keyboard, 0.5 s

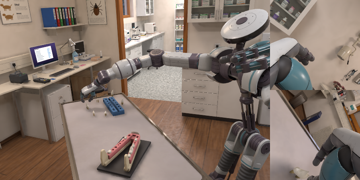R -417 664 1674, -27 88 39, -91 -11 -39, 15, tips 22 33 153, 23 82 155, 9 54 93. L 250 141 596, -97 22 11, 15 17 97, 119, tips 21 14 152, 30 -130 154, 6 -130 154. Base. Camera 740, -2 33 94, 100 5 0

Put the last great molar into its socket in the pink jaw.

R> f31 x8 thumb 0 5 -1 index 0 -6 0
